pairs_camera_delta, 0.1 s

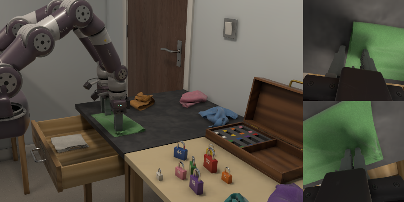R -131 103 1372, -1 95 32, 27 31 -91, 8. L -203 45 1548, -2 95 31, 46 29 -84, 35. Base. Camera 1363, 2 -95 -31

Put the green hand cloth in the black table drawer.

R: position x=+0 y=+1 z=+1 rotation rx=-0.2 ry=-0.1 rz=+0.2 grip=+1 | L: position x=+0 y=+2 z=+1 rotation rx=+0.0 ry=+0.0 rz=+0.2 grip=-1 | base forward=+0 left=+0 turn_left=+0.0
